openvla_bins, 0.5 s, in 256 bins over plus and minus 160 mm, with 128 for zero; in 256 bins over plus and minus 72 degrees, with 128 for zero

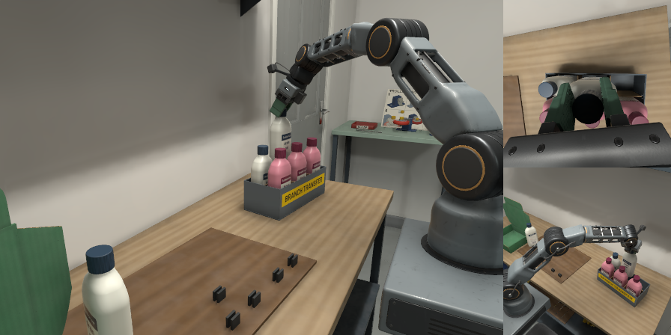R 88 -185 1158, -47 74 47, 46 -25 85, 33. Base. Camera 456, 0 -96 -28

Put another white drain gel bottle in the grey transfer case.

128 157 136 127 128 128 0 128 128 128
